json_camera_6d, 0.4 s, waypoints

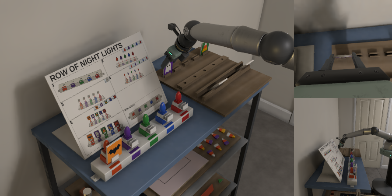R 94 -151 1463, -37 46 81, 70 -44 57, 57. Base. Camera 1703, 0 -80 -61
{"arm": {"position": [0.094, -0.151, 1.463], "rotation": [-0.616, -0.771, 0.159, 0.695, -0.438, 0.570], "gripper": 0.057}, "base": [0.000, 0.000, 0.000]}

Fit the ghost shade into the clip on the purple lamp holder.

{"arm": {"position": [0.094, -0.159, 1.457], "rotation": [-0.616, -0.772, 0.159, 0.695, -0.437, 0.571], "gripper": 0.049}, "base": [0.000, 0.000, 0.000]}
